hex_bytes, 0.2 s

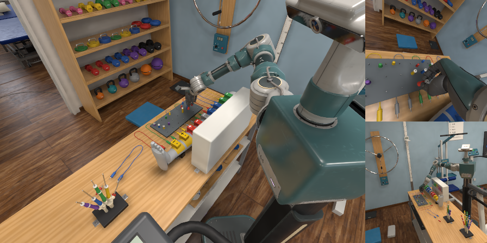R 33 702 910, -5 100 -3, -20 2 98, 5, tips 16 38 124, 21 56 125, 4 59 126, -13 53 122, -27 55 109. Base. Camera 1577, 0 68 73, 100 1 0

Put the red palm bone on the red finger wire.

9AD69079085488C7B9FFF8008008008008008008008008008007F27F3800800800800800800
